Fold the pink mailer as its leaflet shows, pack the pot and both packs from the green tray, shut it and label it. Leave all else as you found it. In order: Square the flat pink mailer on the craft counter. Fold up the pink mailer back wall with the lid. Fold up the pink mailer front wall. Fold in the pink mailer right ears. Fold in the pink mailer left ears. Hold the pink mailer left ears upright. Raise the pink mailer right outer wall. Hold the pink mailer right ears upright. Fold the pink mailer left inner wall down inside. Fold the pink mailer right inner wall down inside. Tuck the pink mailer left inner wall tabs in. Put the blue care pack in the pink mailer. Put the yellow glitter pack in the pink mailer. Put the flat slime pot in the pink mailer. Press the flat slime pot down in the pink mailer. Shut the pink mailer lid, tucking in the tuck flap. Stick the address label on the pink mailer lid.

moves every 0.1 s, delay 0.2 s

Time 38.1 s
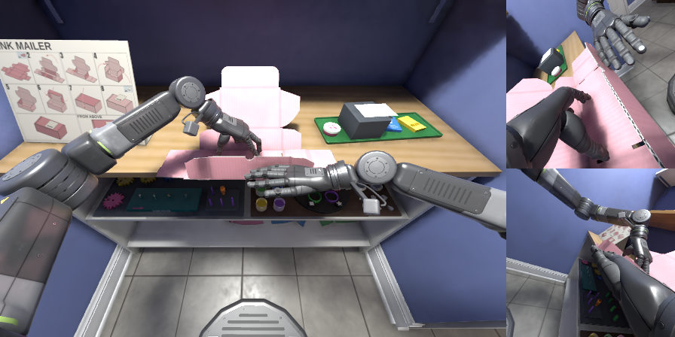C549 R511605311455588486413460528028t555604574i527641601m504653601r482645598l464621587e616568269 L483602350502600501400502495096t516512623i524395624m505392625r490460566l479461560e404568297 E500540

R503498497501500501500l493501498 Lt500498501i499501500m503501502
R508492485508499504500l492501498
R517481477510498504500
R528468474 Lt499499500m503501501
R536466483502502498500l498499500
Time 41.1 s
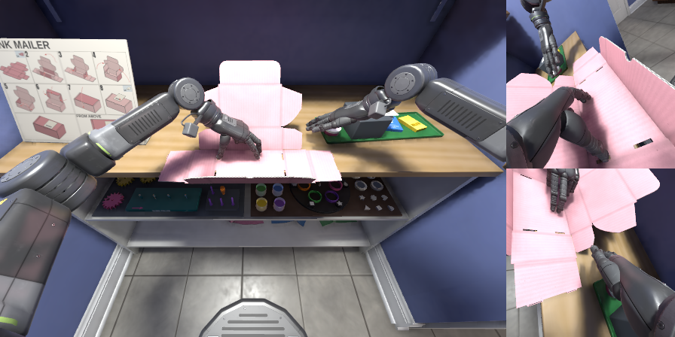C549 R558598358508599493428511568028t555604574i527641601m504653601r482645598l460623585e609555280 L483602349503600501400503495096t515513622i524395624m506393626r490460566l479461560e404568297 E500540

R479511503501499500500
R477506497
R487500491501498500500 Lt500498500m502504501
R501497486501496501500
R509495483501495501500 Lt500500499
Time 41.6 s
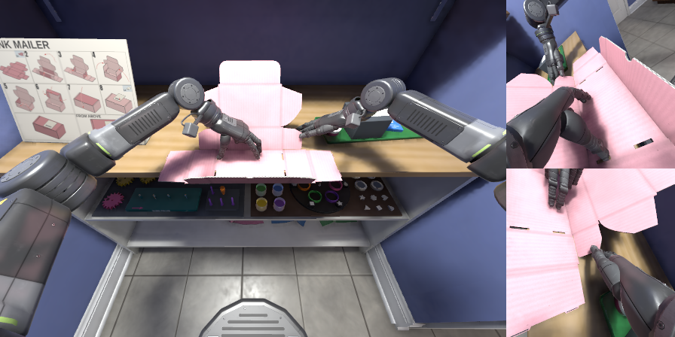C549 R549605361508599493426510566028t555604574i527641601m504653601r482645598l460623585e605557283 L483602349503600501400503495096t516512623i524395624m507393625r490460566l479461560e404568296 E500540

R509495483500495501500i500503496 Lt500503498
R506496485501492502500i500503495e510498490 Lt500505498
R503496486501489502500i501504495 Lt500502500
R501495487502488502500i501504494 Lt500500502
R500495488502488503500i502503494 Lt500498502
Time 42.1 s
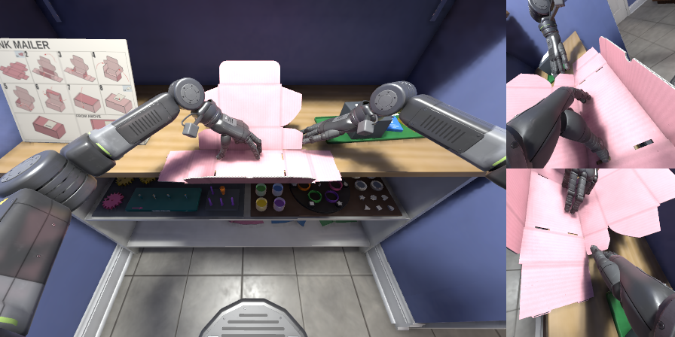C549 R552604353506600496419507558028t555604574i525641600m504653601r482645598l460623585e611557277 L483602349503600501400503495096t515515620i524395624m506394625r490460566l479461560e404568296 E500540

R497496492501488503500i502503495 Lt500497502
R495495497501488503500i502503494
R493495500501487503500i502503494 Lt500496501m502504502
R492494499501489502500i502503493
R489493489i502504492
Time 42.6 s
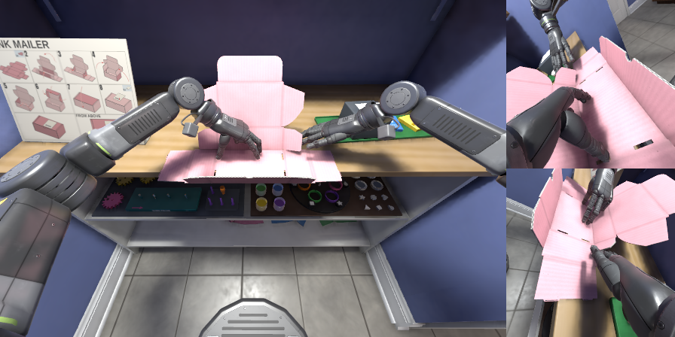C549 R552602350502600499408502540029t555604574i526642599m504653601r482645598l460623585e611559276 L483602349503600501400503495096t515514622i524395624m507393625r490460566l479461560e404568296 E500540

R486492479500501501500i502504492 Lt500497501
R484492473500505501500i503505491
R483492474500506500500i502502497
R480495481500508500500i501500500
R478498488500511500500i500499503e501494499
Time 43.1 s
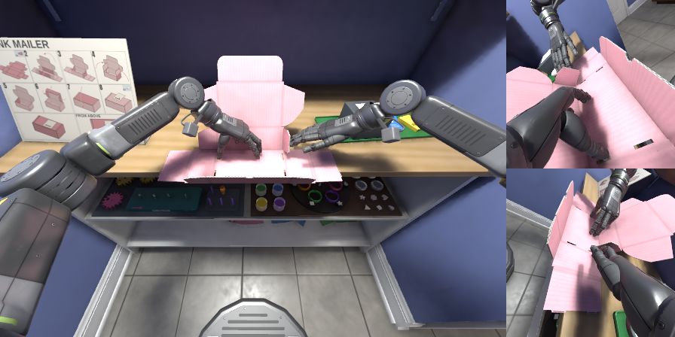C549 R545599342500600500407500537031t555604574i528647590m504653601r482645598l460623585e614558273 L483602349503600501400503495096t515512623i524395624m506393625r490460566l479461560e404568296 E500540

R475501492500513500500i499497506m501500501e498493503
R475501493500513500500i499497506
R476503496500512500500i499499503m502501500
R478504499500512500500i499499502m502501499
R479505500500512500500m502500500
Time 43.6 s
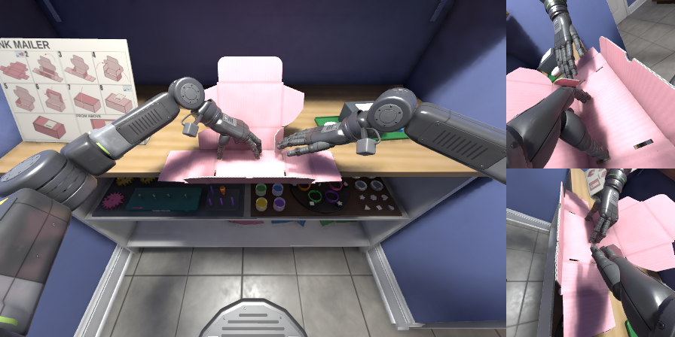C549 R534599336500600500417500555029t555604574i528644595m503652603r482645598l460623585e613555275 L483602349503600501400503495096t515512623i524395624m506393625r490460566l479461560e404568297 E500540

R481505501500511500500m501497503
R488504501500507500500m501502497
R499501499500501500500m500504495 Lt500498500
R520497496501493501500m500505493
R540494494502486502500m500505493 Lm501505501
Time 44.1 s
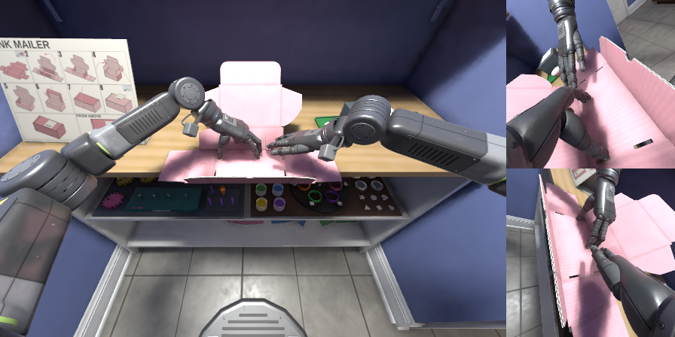C549 R526601337500600500427500569028t555604574i527644596m505650607r482645598l460623585e610556279 L483602349503600501400503495096t515512623i524395624m507393625r490460566l479461560e404568297 E500540

R551495488502485503500m499504494
R552499480502488503500m499501498 Lt500498500
R549503472501492502500m499502497e527499452 Lt501497500
R547506467501495502500m499500500
R539505466501495502500m500500499
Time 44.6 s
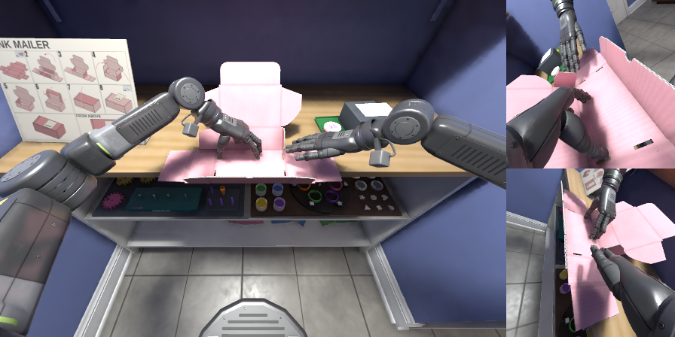C549 R546600331496600503415495553028t555604574i527644596m505651605r482645598l460623585e623557259 L483602349503600501400503495096t515511623i524395624m506394625r490460566l479461560e404568297 E500540

R530505466501494502500
R517507464m500500499
R506509461m500505494
R494510465
R486510474 Lm502506502
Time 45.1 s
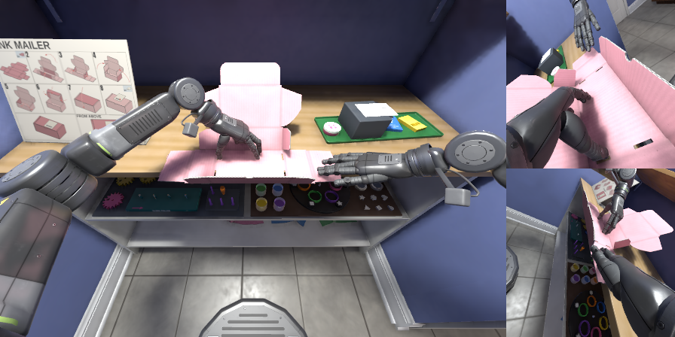C549 R562604313492600504412491546027t555604574i527644596m504648609r482645598l460623585e630556236 L483602349503600501400503496096t515511622i524395624m506393625r490460566l479461560e404568297 E500540

R477509487
R473507498m500500499
R482501511499497500500
R496494522499495499500m500500499
R502487529499492497500m500505494
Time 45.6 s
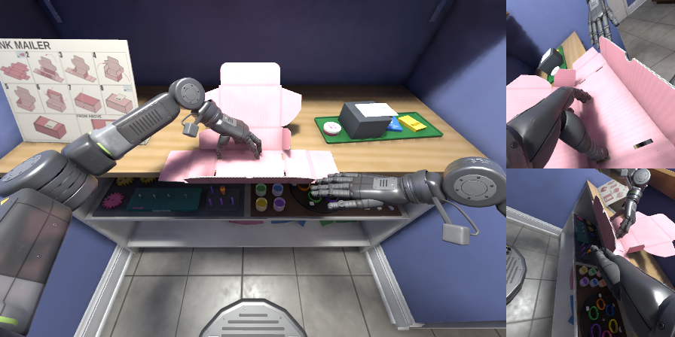C549 R553609305492600504411492546028t555604574i527644596m504649607r482645598l460623585e630557238 L483602349503600501400503495096t515511622i524395624m506393625r490460566l479461560e404568297 E500540

R500485531499490496500e490500536
R494484532499488496500m499506492e485498543
R488485532499487496500m499506492
R482487529499486496500m499506492
R477489525500487495500m499506491
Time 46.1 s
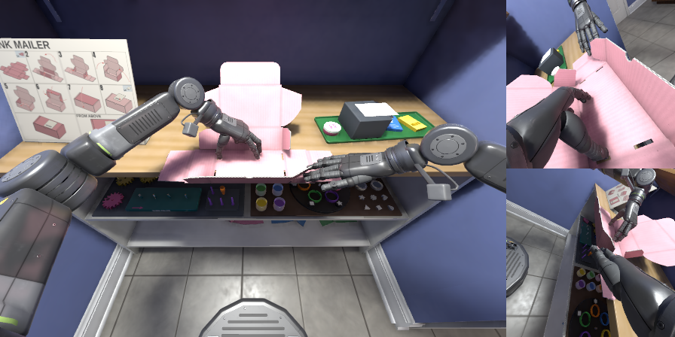C549 R552603320498600500405498530027t555604574i527644596m505649608r482645598l460623585e624557257 L483602349503600501400503495096t515511622i524395624m507393625r490460566l479461560e404568297 E500540

R476493521500489496500m498506491 Lt501497501m501507502
R477497518500491497500m498505491
R477500517500491497500
R477500515500491497500m500500497
R475501507500489496500m501500499
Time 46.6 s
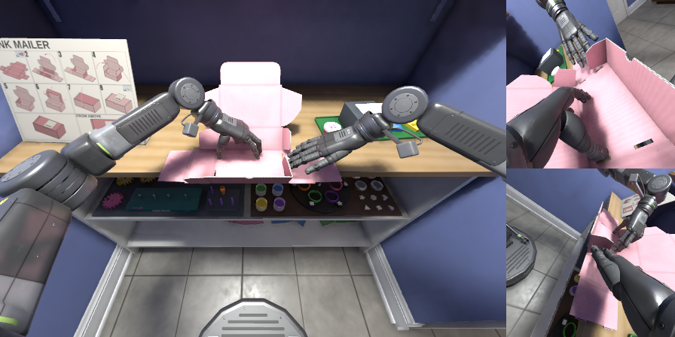C549 R542599332504600499401504509030t555604574i527644596m503654601r482645598l460623585e612557276 L483602349503600501400503496096t515511622i524395624m507394625r490460566l479461560e404568297 E500540

R476504498500488495500m501499503e481496519
R484503494500492496500m501499503l499499501
R496500497500498499500m500497504 Lm501506502
R509500498501507503500m500499502
R519502498501514507500i501500500
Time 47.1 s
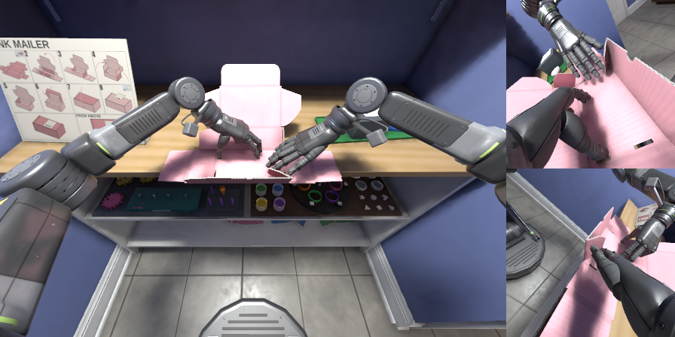C549 R532600333510599500401510493029t555604574i526643597m504654601r482645598l460623585e605556283 L484602349503600501400503496096t516511622i524395624m507393625r490460566l479461560e404568296 E500540

R525503495501517509500
R526503493501518509500
R527505484501517510500 Lm501507501
R530507474502515512500
R532509465504514514500
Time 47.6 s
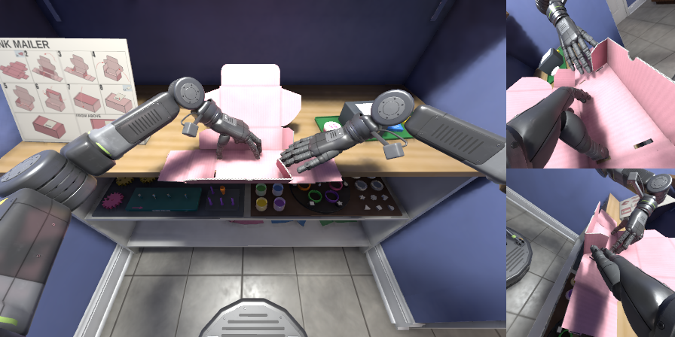C549 R542602331497600501402497518029t555604574i527644597m504653602r482645598l460623585e618559268 L483602349503600501400503496096t515511623i524395624m506393625r490460566l479461560e404568296 E500540

R530509462504512513500 Lt500497501m501507502
R519505474502507508500m503499501
R506501490m503500500
R499500500500500500500m501500500
hold
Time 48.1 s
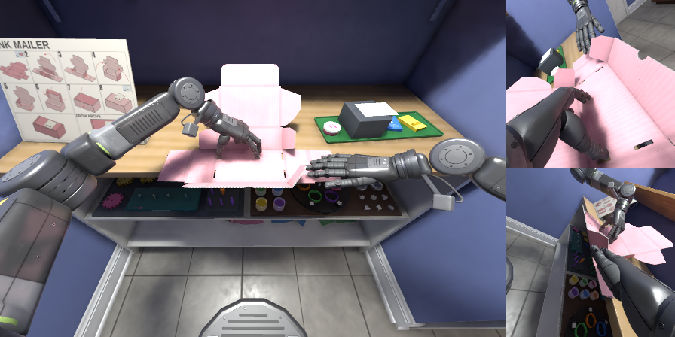C549 R554605318479597509410477537029t555604574i527644597m504653602r482645598l460623585e629559243 L483602349502600501400502496096t515510623i524395624m505394625r490460566l479461560e404568297 E500540

Rm499500500
Lt500498500
R504489498500498499500 L498500498499500503500
R512472494499494498500 L498486499499499503500
R515460492499490496500 L497467500499498502500t500500501
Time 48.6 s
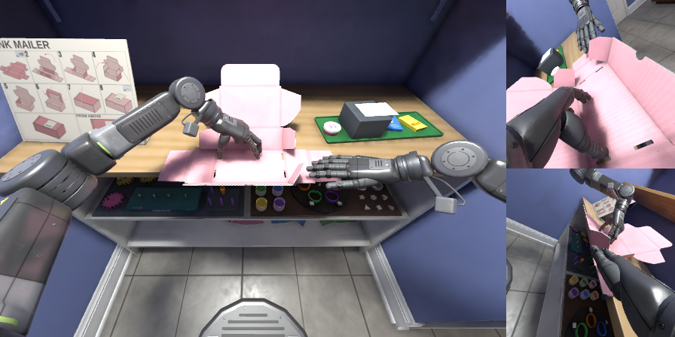C549 R554606317479597508410478536029t555604574i527644597m504653602r482645598l460623585e629559243 L483602349502600501400502496096t516510623i524395624m506394625r490460566l479461560e404568297 E500540

R511455492499489496500 L494448500t499503500m500498499e502471504
R500455495499490495500 L489447499498497500500t499504500m499495499e499471502
R489454498498491494500e493490526 L483455498495492498500m499494498e493478498
R481458501498491493500e489489534 L475470497489485495500m499497499e484490493
R475463504498492493500 L466480496485479492500e473497486
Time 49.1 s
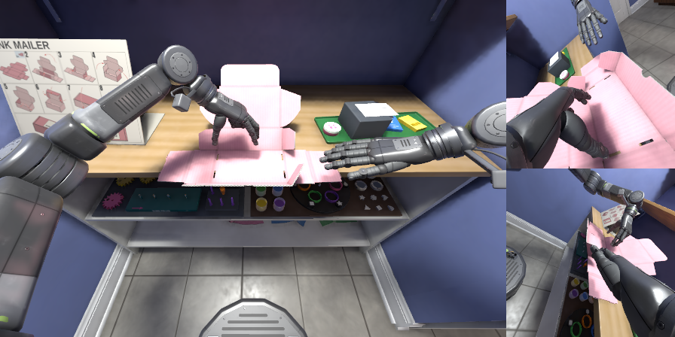C549 R559586315485599504404484521029t555604574i527644597m504653602r482645598l460623585e627555247 L480583349501600499400501491096t515512623i524395624m507396626r490460566l479461560e403557298 E500540

R471473507499493495500 L462489493482475490500
R467481510500496497500 L463493492481474490500
R464489515500498498500 L465496492480474490500
R461496519500499498500 L466499493481474490500
R459503521500499498500 L467501495482473489500
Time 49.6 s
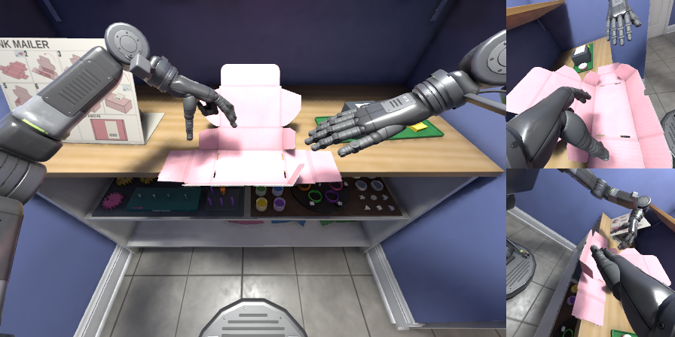C549 R545571318494600501401494511029t555604574i527644597m504653602r482645598l460623585e619550266 L465575345521594474413506452096t515512623i524394624m506394625r490460566l479461560e388558288 E500540

R459505522500499498500e472495534 L469504497483473488500
R460506521e471495531 L472508500486474486500
R462506521501499499500e470497529 L476512503490473484500
R461507521500499499500e466497529 L479516505493472482500
R462506521500499498500 L481518506494472482500
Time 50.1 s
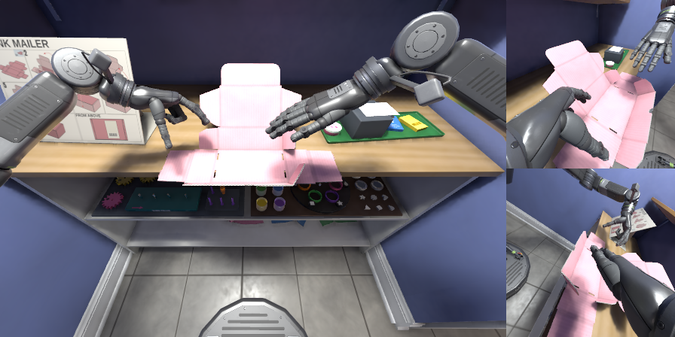C549 R525572329497600500400497509029t555604574i527644597m504653602r482645598l460623585e604548283 L450576344556576467446503416096t515512623i524394624m506394625r490460566l479461560e373564272 E500540

R461506521 L482518506494472482500
R461507521501500499500 L483519506493472481500
R470505516501500499500 L488514505495478485500
R486502508 L494507502
L500500500500497498500
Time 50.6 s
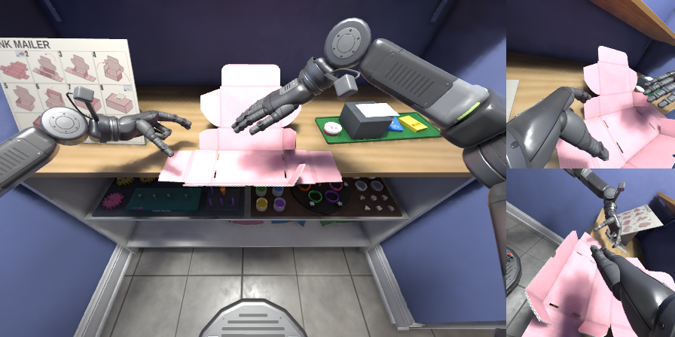C549 R505576341500600499400500508029t555604574i527644597m504653602r482645598l460623585e586547296 L442585349586550495494501400096t515512623i524394624m506394625r490460566l479461560e365569255 E500540

R503499499
hold
hold
hold
L502499499
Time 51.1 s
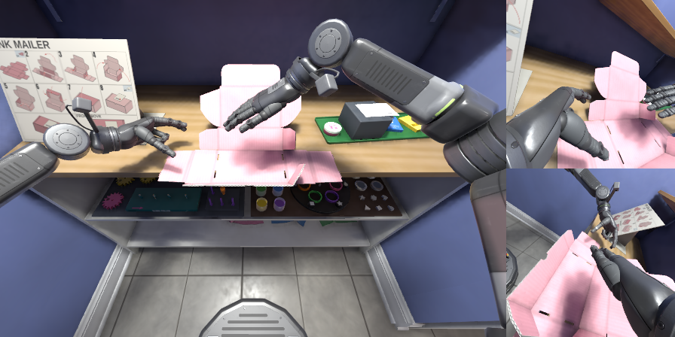C549 R503577342500600500400500508029t555604574i527644597m504653602r482645598l460623585e585547296 L441586349589547500500500400096t515512623i524394624m506394625r490460566l479461560e364569254 E500540

R502499498
hold
hold
hold
hold
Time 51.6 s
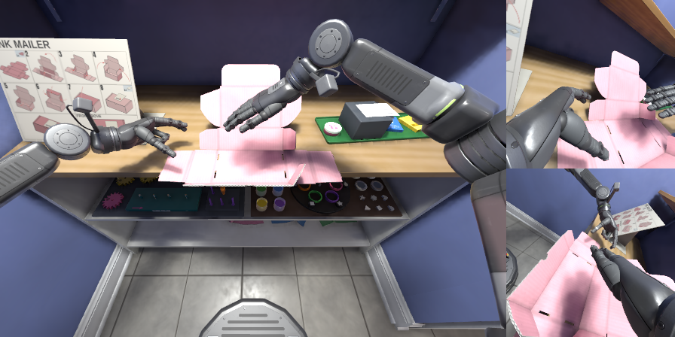C549 R503577342500600500400500508029t555604574i527644597m504653602r482645598l460623585e586547296 L441586349588547500500500400096t515512623i524394624m506394625r490460566l479461560e364569254 E500540

Rt511492504i499495505m500498502
Rt523467521i497486514m500487511r501494506l501499501
Rt514437539i495472523m500472519r503485513l503496505
Rt480414546i495470521m500469517r504473519l507490511
Rt441414531i497480512m500472511r504471517l509487512
Rt449445513i499487506m500482506r503479510l508486511
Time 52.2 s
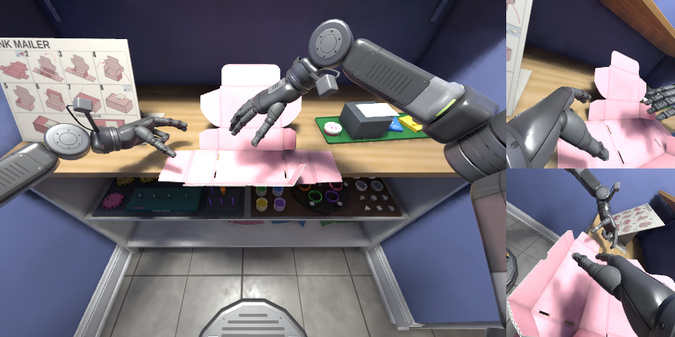C549 R503577342500600500400500508061t572546612i522618618m504627620r485630611l463619590e586547296 L441586349588547500500500400096t515512623i524394624m506394625r490460566l479461560e364569254 E500540

Rt466471499m500487503r501488505
Rt487489497m500493501l502495504
Rr500498501l501499501
Rl501499501 Li499500500m500506501
Li496500500m499533495
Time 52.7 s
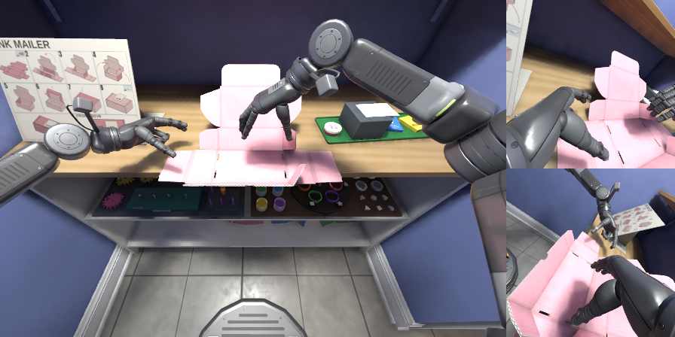C549 R503577342500600500400500508096t516489623i521606624m504606626r487607622l471605602e586547296 L441586349588547500500500400096t515512623i524394624m506394625r490460566l479461560e364569254 E500540

Li493500500m499555473
Li493500500m500551456
Lm501528460
Lm501509476
hold
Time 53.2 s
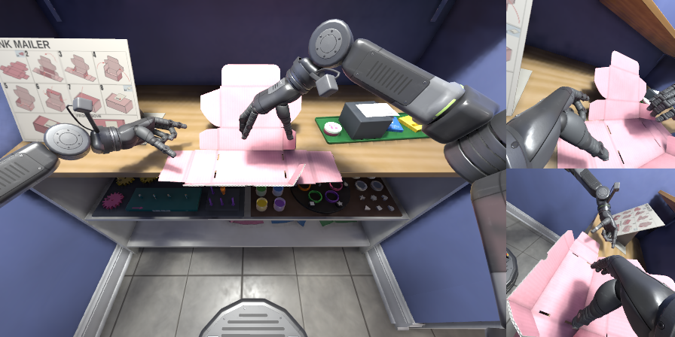C549 R503577342500600500400500508096t515488623i521605624m504606625r487607622l472604603e586547296 L441586349588547500500500400073t515512623i516395624m505455585r490460566l479461560e364569254 E500540

Lm500500495
R501502499t500502501i500498501m500497500r500497500l500498501 L502500499500500502500t500499500
R500516499t500503501m500499500r500495500l500497502 L507510499500500509500e502494507
R500533498t500511503i499495502m500497501r500494500l500497502 L512520501500501515500t500498500i500501500e504493513
R501542498t499504501i500495501m500496500r500498500l500497501 L513524507500501515500t500500501i499500500
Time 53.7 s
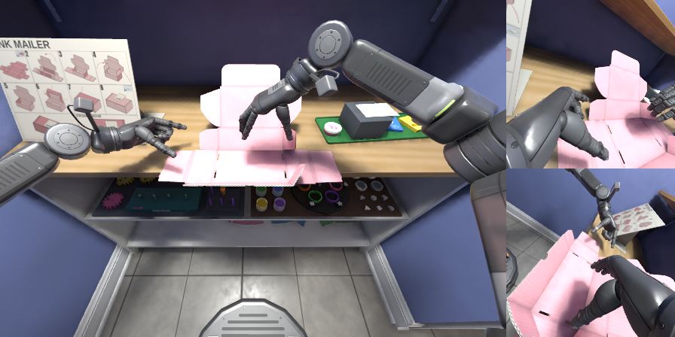C549 R503579342500600500400500508096t516489624i521604625m504605625r487604622l472601604e586549296 L442588349586551500500500400070t515511623i515395624m506456574r490460566l479461560e365568255 E500540

R501543499t499505500i500496500m500493499r500496500l500496502e504519498 L511523512500500511500i500499499
R500536499i500495499m500491499r500496500l500497502 L510518515500500506500i500497499
R500530498t500502499m500495500r500496500 L512513515
R501523498i500500499m500499500r500496500 L519507510
R501517499t500511501m500496500 L524503502
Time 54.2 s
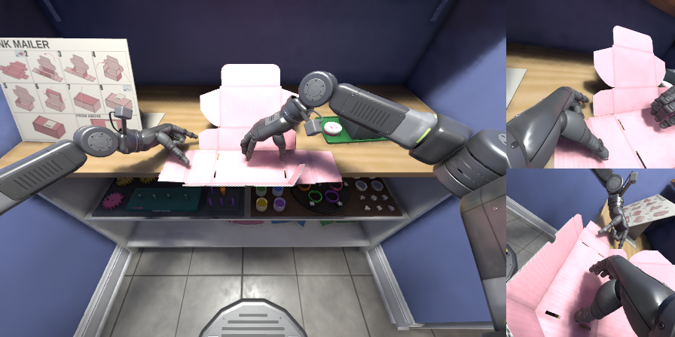C549 R503599342500600500400500508083t515497624i521594626m504595625r487598622l472596607e588558295 L447600355577564499498500400069t515511623i515397625m506456574r490460566l479461560e369569264 E500540

R501510499t500502500i500500499m500499500r500499500 L518498490
Rt500507501i500497500m499498501r500499500 L506495480500500499500
Rt500512501i500494500m499496501 L498493476
R502509499t501514501i500494501 L499493475500500498500
Rt501512501i500495501 L506490474500500496500
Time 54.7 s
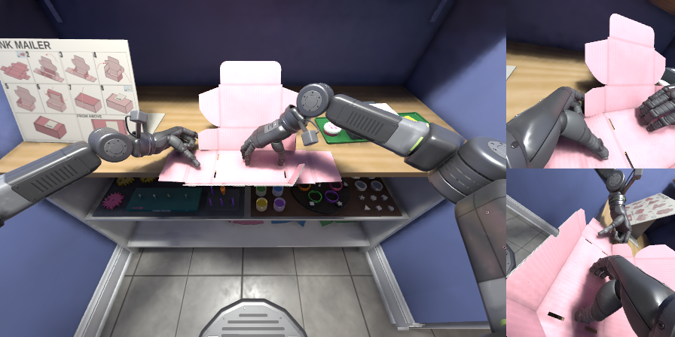C549 R503602342499600501400499508082t515497624i521595625m504594624r488595622l472596607e588560296 L453599351577564499499500400070t515511623i515396624m506456574r490460566l479461560e369569264 E500540

Rt501509501i500497501m500498501 L513487473500500494500
Rt500506501i500498500 L522486479500500492500
Rt500504501i500499500m500499501 L528488487500500491500e502500504
Rt500502500 L533494495500501490500i501499500
Rt500502500i500500499 L534500502500501490500
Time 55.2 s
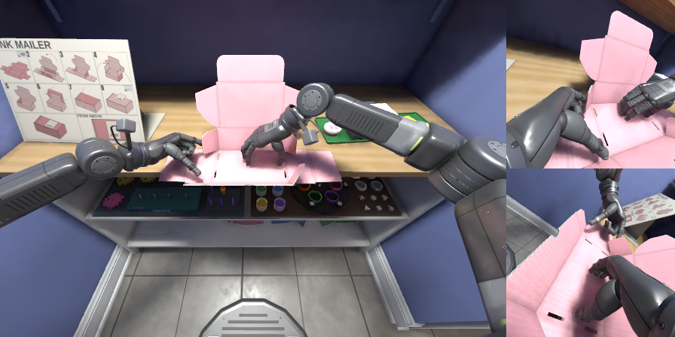C549 R503602343499600501400499508078t515500625i521593626m504594625r488595622l472596607e588560296 L461594340584555499499500400070t515511623i514396624m506456574r490460566l479461560e366568259 E500540

L530506509500500490500
Rt500501500 L525508514500500491500
Ri500501500 L518508519500500492500
L512505520500500494500
Rm500500501 L506503514
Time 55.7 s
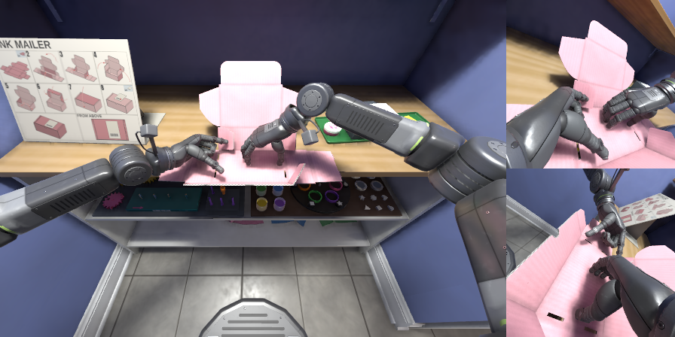C549 R502602342499600501400499508078t515500624i521593625m504594625r488595622l472596607e588560296 L474596345592540499499500400070t515511623i515395624m506456574r490460566l479461560e373575268 E500540

L501499503
L488492486500500504500
L475486474500500508500
L460489480500500508500
L453496492500500507500
